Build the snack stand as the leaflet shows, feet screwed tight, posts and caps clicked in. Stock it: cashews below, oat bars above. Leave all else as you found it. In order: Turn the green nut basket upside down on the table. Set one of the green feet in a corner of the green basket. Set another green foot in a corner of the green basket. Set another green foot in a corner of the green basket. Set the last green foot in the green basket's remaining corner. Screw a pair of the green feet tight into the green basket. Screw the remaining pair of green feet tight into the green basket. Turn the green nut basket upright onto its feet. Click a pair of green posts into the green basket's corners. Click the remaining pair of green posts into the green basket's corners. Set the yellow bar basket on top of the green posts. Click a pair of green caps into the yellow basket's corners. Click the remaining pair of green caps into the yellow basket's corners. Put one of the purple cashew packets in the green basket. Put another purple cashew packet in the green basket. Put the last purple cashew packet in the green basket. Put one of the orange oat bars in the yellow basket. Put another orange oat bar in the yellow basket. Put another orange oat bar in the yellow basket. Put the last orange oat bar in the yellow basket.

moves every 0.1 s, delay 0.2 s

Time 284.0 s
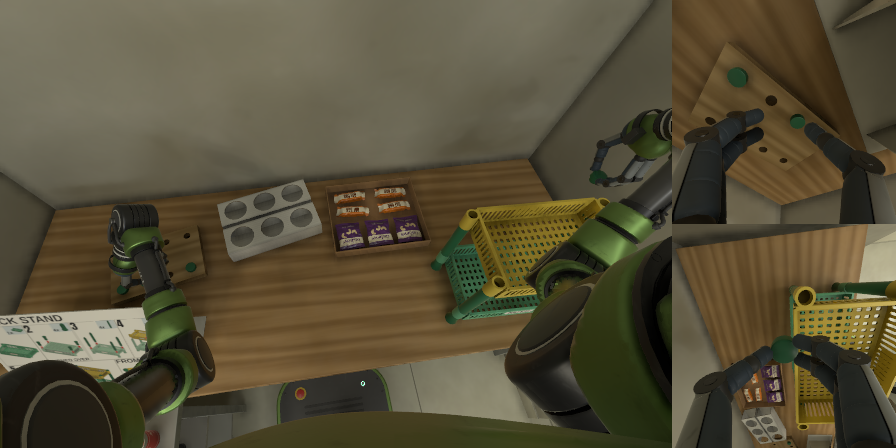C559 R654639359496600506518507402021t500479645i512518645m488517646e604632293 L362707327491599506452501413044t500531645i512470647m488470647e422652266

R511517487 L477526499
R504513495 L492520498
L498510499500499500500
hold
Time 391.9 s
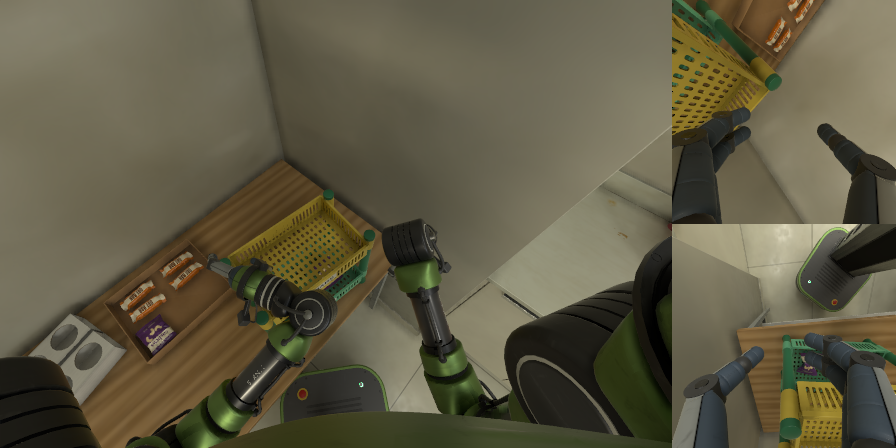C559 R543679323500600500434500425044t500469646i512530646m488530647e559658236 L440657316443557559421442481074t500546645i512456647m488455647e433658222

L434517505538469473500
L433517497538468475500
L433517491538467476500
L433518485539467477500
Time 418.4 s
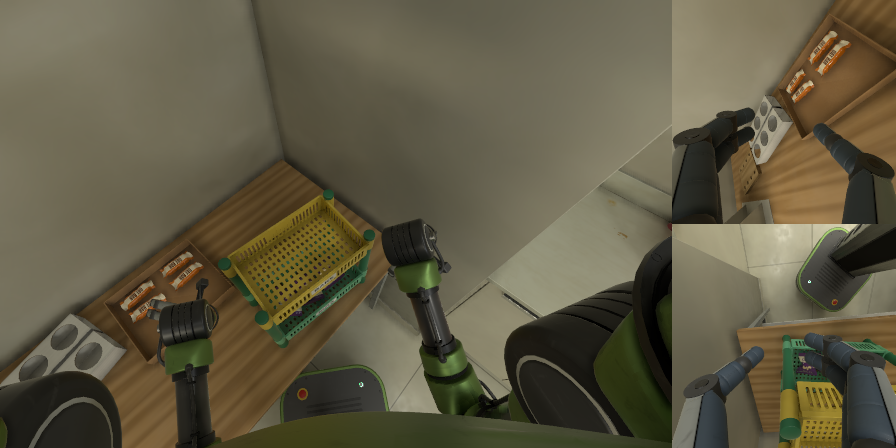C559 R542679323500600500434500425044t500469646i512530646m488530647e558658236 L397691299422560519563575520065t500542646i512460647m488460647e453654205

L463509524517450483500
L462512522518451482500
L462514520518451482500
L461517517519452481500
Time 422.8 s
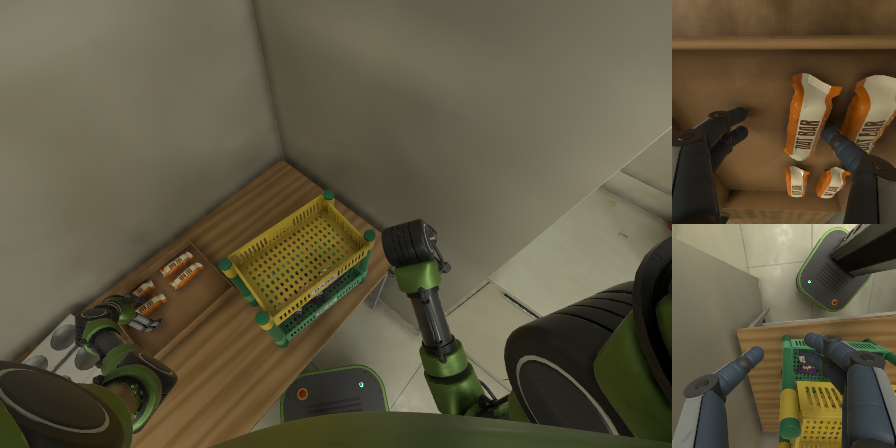C559 R543679323501600500434500425044t500469646i512530646m488530647e559658236 L348753311519597517432500573077t500547646i512453647m488454647e413653253

Lt500488500i500512500m500512500
Lt500488500i500512500m500512500
Lt500487500i500512500m500512500
Lt500487500i500512500m500512500
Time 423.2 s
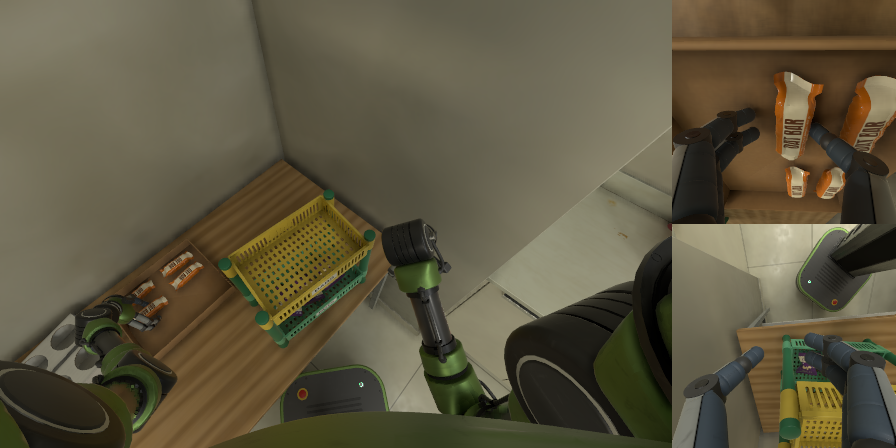C559 R543679323501600500434500425044t500469646i512530646m488530647e559658236 L348753311519597517432501573049t500532646i512463647m488469647e413653253

Lt500494500i500512500m500505500
Lt500493499i500513499m500506499
Lt500496499i500503500m500503499
Lt500494498i500502499m500505499
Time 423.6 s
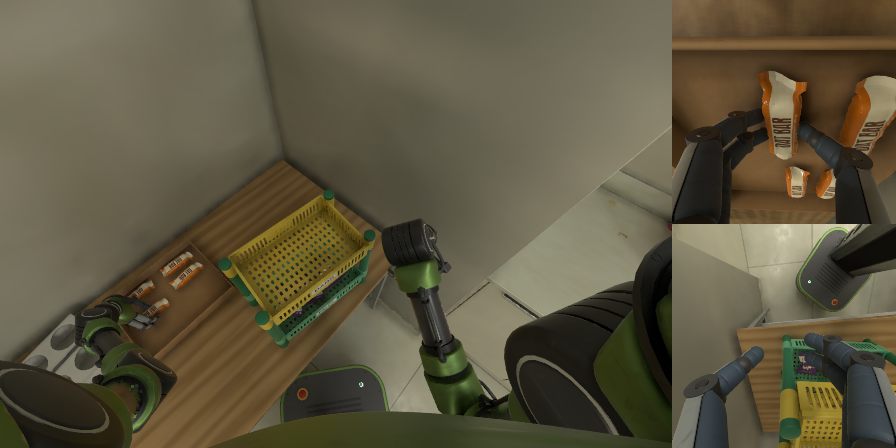C559 R543679323501600500434500425044t500469646i512530646m488530647e559658236 L347753311519597517432500573030t500522646i512473647m488478647e413653253

L501499500
L501495500
L501488499
L501478499
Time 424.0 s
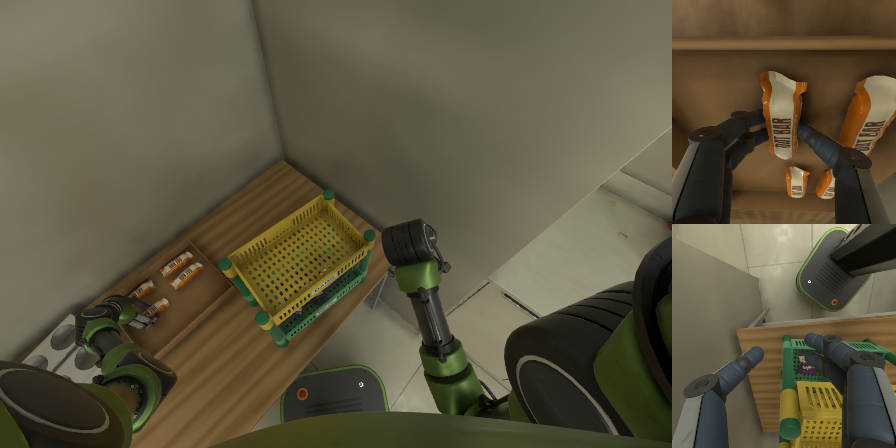C559 R543679323501600500434500425044t500469646i512530646m488530647e559658236 L348753311519597517432500573027t500520646i512474647m488478647e413653253

L501471499
L502471499
L501476499
L501485499
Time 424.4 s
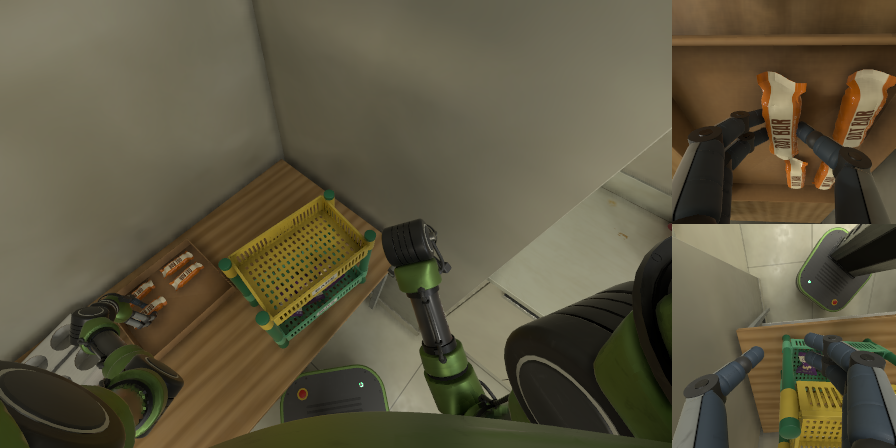C559 R543679323501600500434500425044t500469646i512530646m488530647e559658236 L348747311519597518432500573027t500520646i512474647m488478647e418655250

hold
L501496499
L501498499
hold
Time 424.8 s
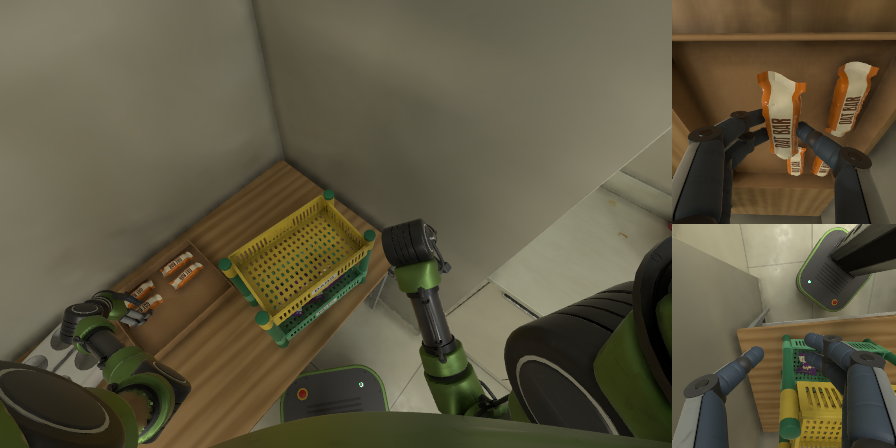C559 R543679323501600500434500425044t500469646i512530646m488530647e559658236 L348742311519597518432500573027t500520646i512474647m488478647e419655249

hold
L509487503501506500500
L519474507502511501500
L532457509504518502500
L541445508504523503500
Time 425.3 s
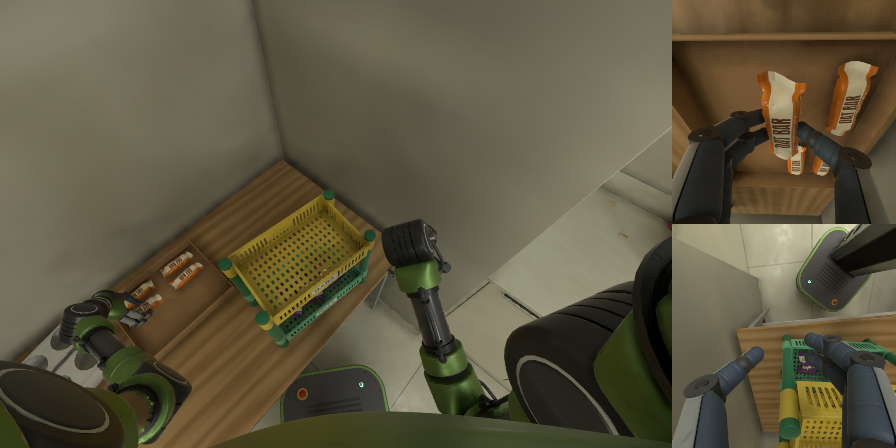C559 R543679323501600500434500425044t500469646i512530646m488530647e559658236 L349740311519597517434500575027t500520646i512474647m488478647e421656248

L547437503504526503500
L550433499504526502500
L551433493503525501500
L551434489502524501500
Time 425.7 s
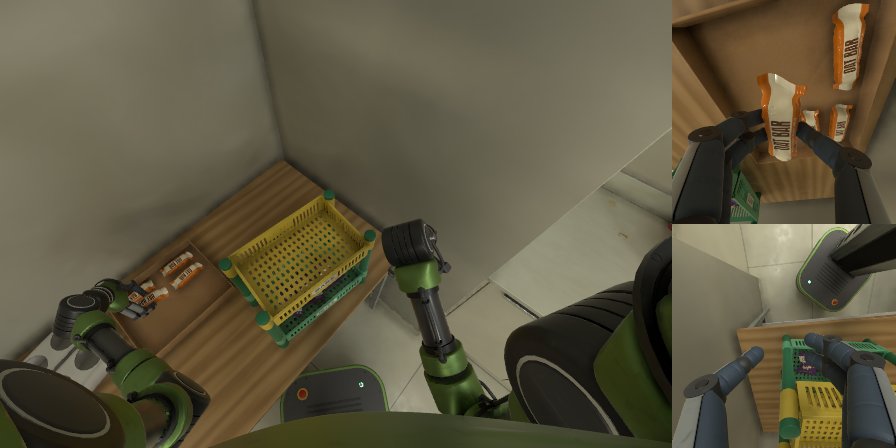C559 R543679323501600500434500425044t500469646i512530646m488530647e559658236 L361723314520597516454495589026t500520645i512474647m488478647e432659243

L553436485502523501500
L554437483501521500500
L557440482500521500500
L559442483499520500500
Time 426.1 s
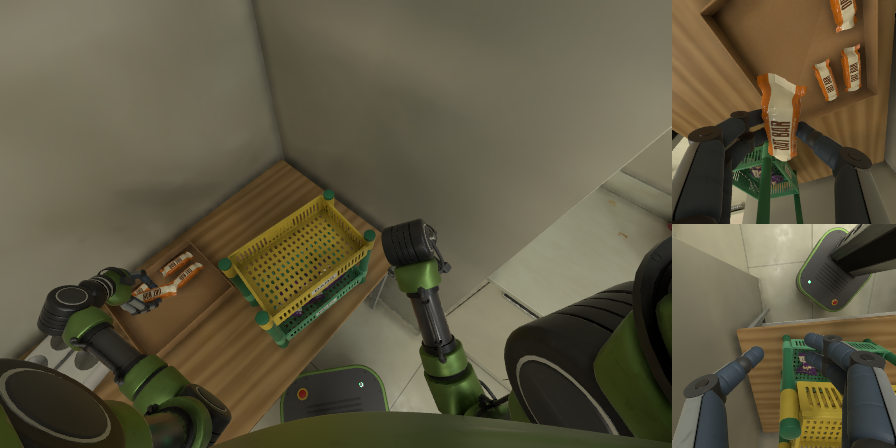C559 R543679323501600500434500425044t500469646i512530646m488530647e559658236 L377703311522597513479491597026t500520645i512474647m488478647e441660237

L562445485498520500500
L565448488498520500500
L568452492497521500500
L571456497496522499500
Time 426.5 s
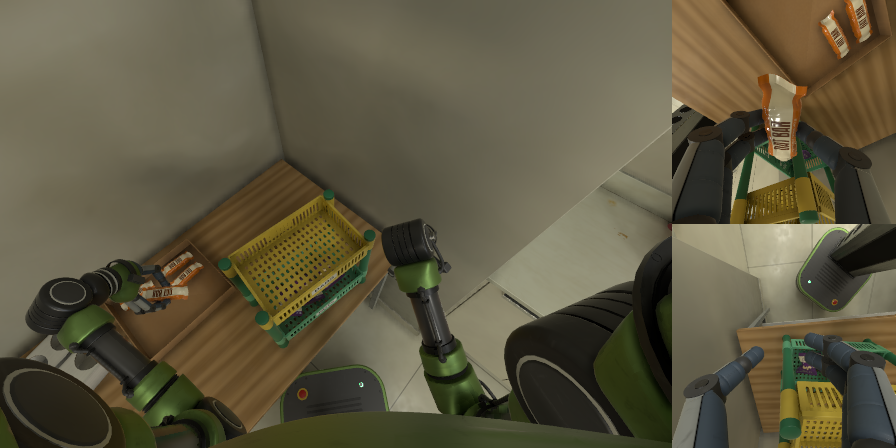C559 R543679323501600500434500425044t500469646i512530646m488530647e559658236 L396684306523597508501492600026t500519645i512474646m488478647e447660233

L573461504495523500500
L575467511494524500500
L576475519494527501500
L577484527493529501500
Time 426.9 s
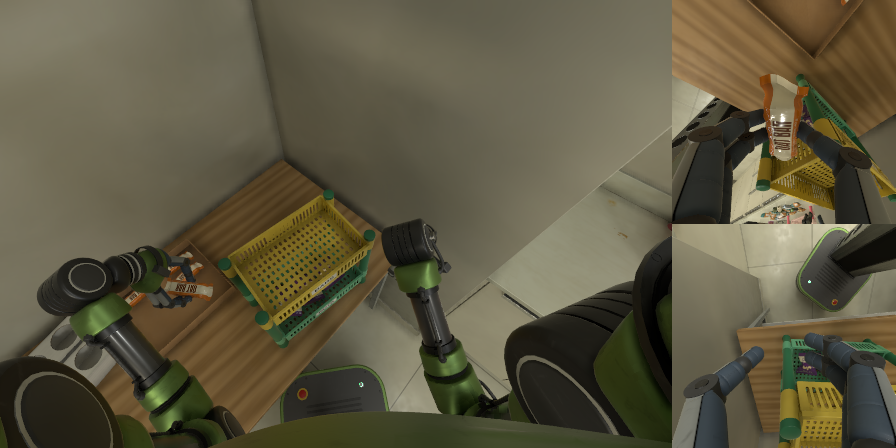C559 R543679323501600500434500425044t500469646i512530646m488530647e559658236 L419670306523597498525497597026t500519645i512474646m488478647e447660231

L575494535492532502500
L572503540492533502500
L561510540493531502500
L549513536494526502500
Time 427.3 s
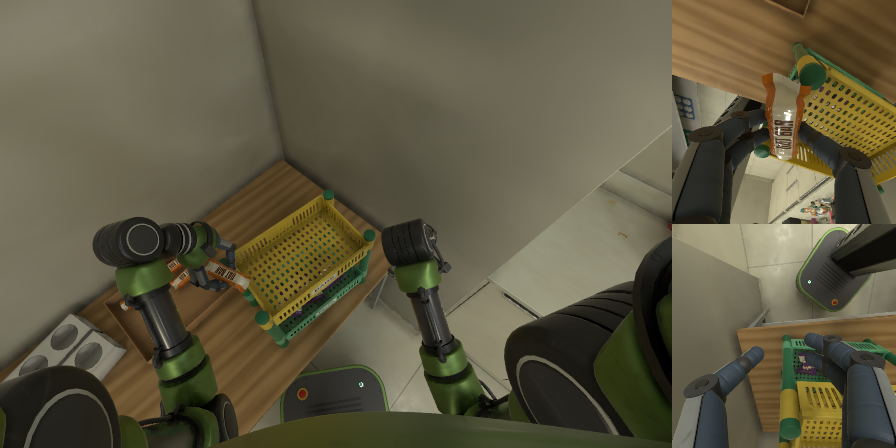C559 R543679323501600500434500425044t500469646i512530646m488530647e559658236 L442666314517597483554505584026t500519645i512474646m488478647e442659243

L531510524496518501500
L517505513
hold
hold
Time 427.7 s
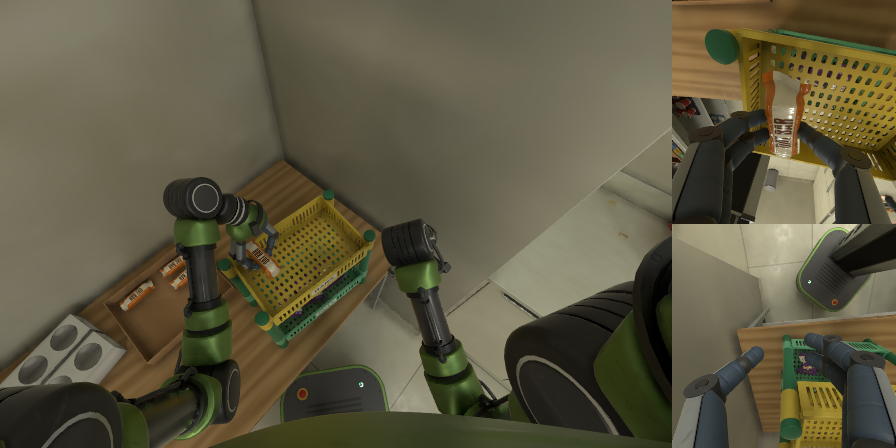C559 R543680323501600500434500425044t500469646i512530646m488530647e559658235 L456669324508596473575512565026t500519645i512474646m488478647e442658254

L500500499
hold
hold
hold
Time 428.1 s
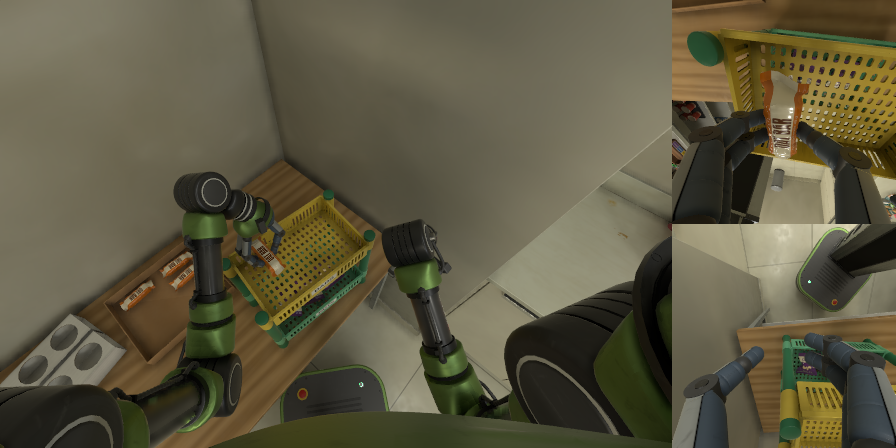C559 R543679323500600500434500425044t500469646i512530646m488530647e559658236 L457670326508596473576512564026t500519645i512474646m488478647e443658255

L499500500
hold
L499500499
hold
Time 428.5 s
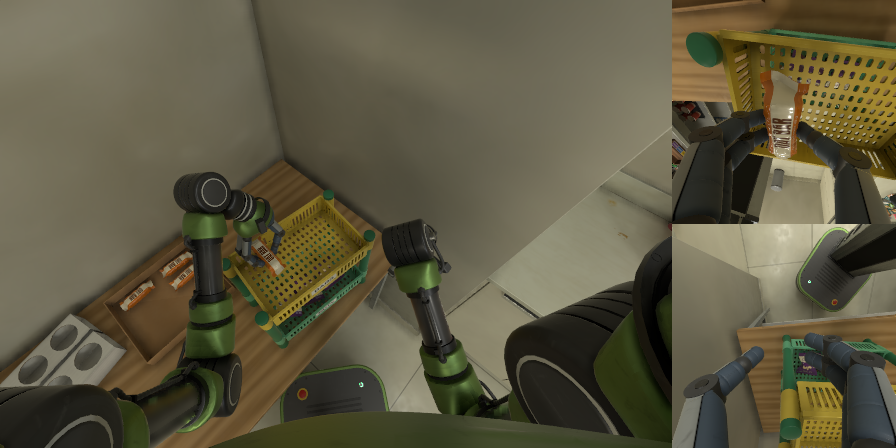C559 R543679323500600500434500425044t500469646i512530646m488530647e559658236 L457670326508596473576512564026t500519645i512474646m488478647e442658255

hold
L500511499
L500522499
L500535499
L499541498500500501500
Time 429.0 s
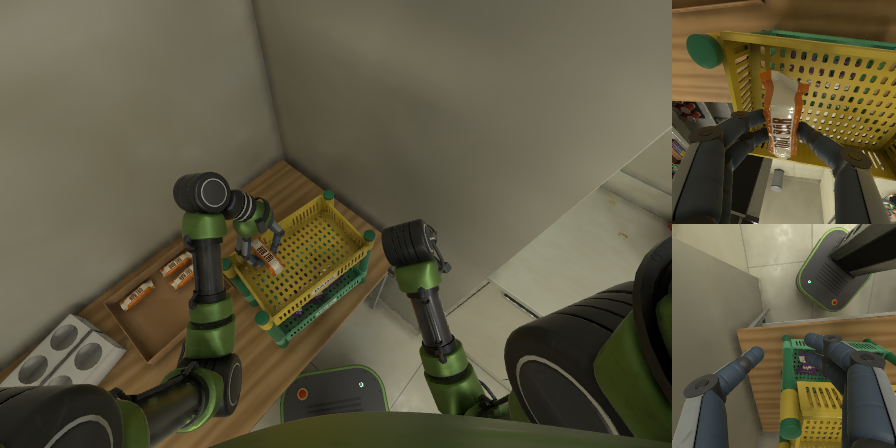C559 R543679323500600500434500425044t500469646i512530646m488530647e559658236 L457671326508596473576512564026t500519645i512474646m488478647e442658254

L499541499
L499537498
L500529499
L500521499
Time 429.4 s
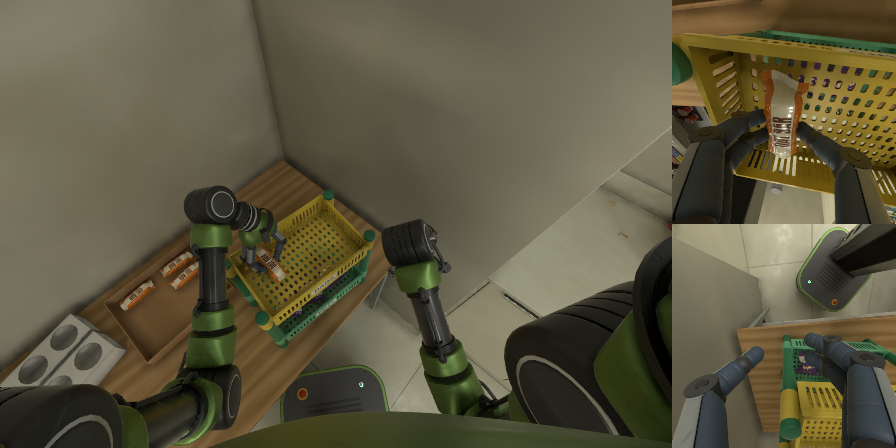C559 R543679323500600500434500425044t500469646i512530646m488530647e559658236 L457684326508596472576513564026t500519645i512474646m488478647e443659249

L500513499t500500499i500501500m500502499
Lt500506500i500498500m500497499
Lt500510500i500497500m500493499
Lt500509500m500493499
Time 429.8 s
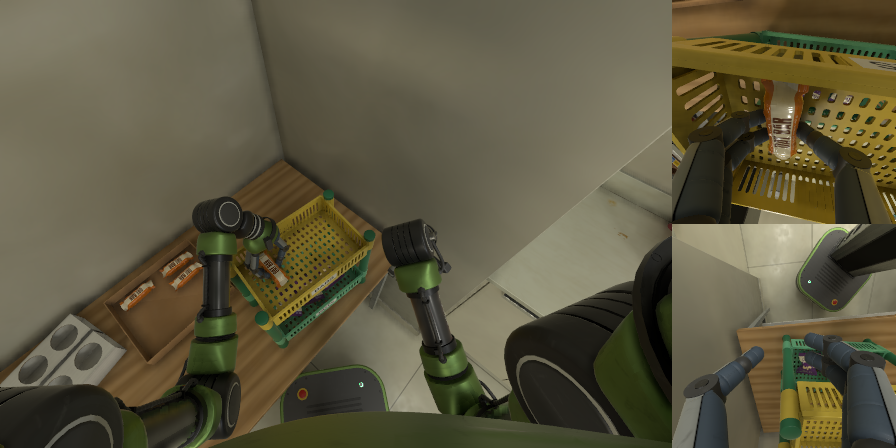C559 R543679323500600500434500425044t500469646i512530646m488530647e559658236 L457691326507596472576513564028t500521645i512474646m488478647e443659247

Li500498500m500495500
Lt500502500m500498500
hold
L500498499
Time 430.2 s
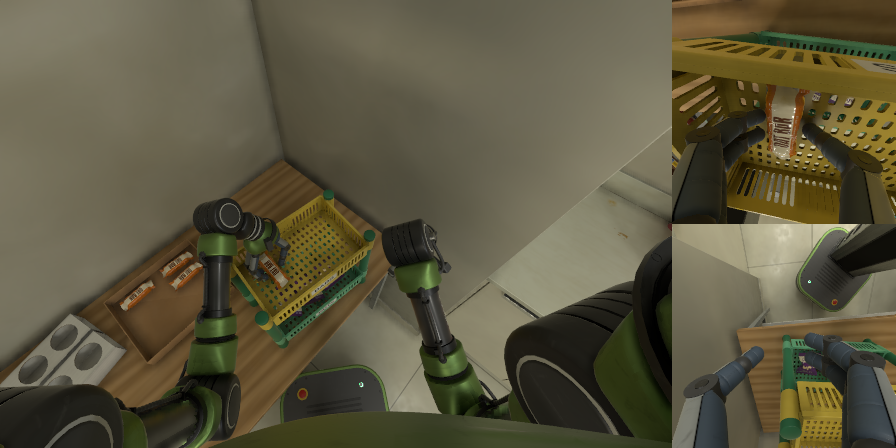C559 R543679323500600500434500425044t500469646i512530646m488530647e559658236 L456691326507596473576512564042t500530645i512471647m488471647e443659247

L500490499
L500481499
L501467499
L501459499
L500458499
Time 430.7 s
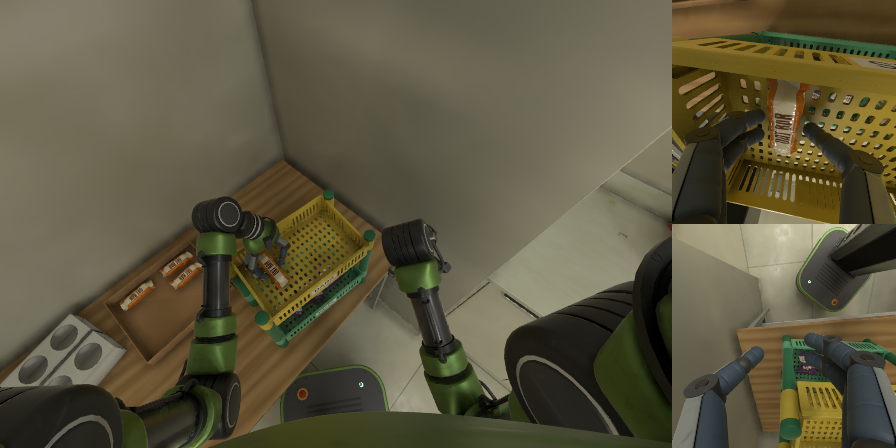C559 R543679323500600500434500425044t500469646i512530646m488530647e559658236 L456688326507596473576512564042t500530645i512471647m488471647e443659248

L500465499
L500477499
hold
L500495498
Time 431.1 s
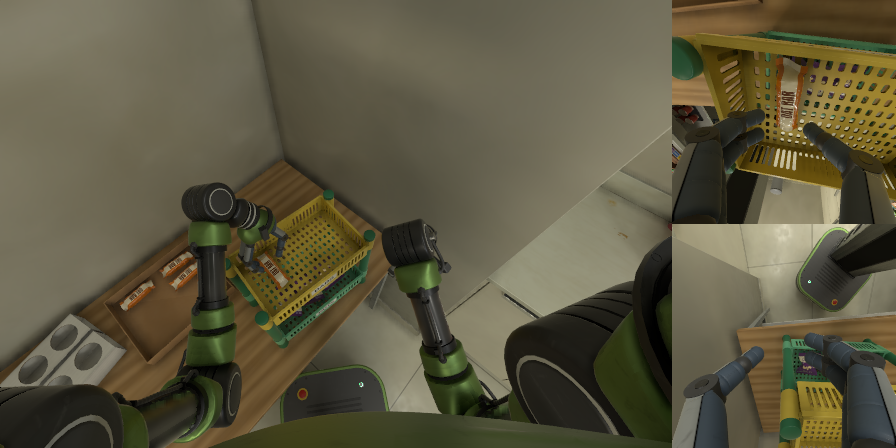C559 R543679323500600500434500425044t500469646i512530646m488530647e559658236 L457676326507596473576512564042t500530645i512471647m488471647e443658253

hold
hold
hold
hold
